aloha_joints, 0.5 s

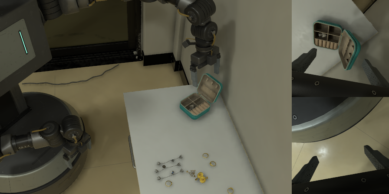R joints 5 -7 -52 90 -1 -99 53, 312 56 250, 0 0 -100, 0 100 0, 110. L joints 100 50 -105 63 -71 10 89, 640 500 564, 24 -8 -97, 29 96 -1, 110. Torso joints 327. Camera 974 -407 1489, -38 55 -75, 82 58 1
[1.745, 0.868, -1.837, 1.107, -1.244, 0.174, 1.554, 1.00, 0.089, -0.119, -0.905, 1.571, -0.017, -1.720, 0.928, 1.00, 0.327]

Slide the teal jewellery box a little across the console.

[1.682, 0.898, -1.775, 1.318, -1.215, 0.057, 1.719, 1.00, 0.090, -0.120, -0.905, 1.570, -0.017, -1.720, 0.927, 1.00, 0.327]
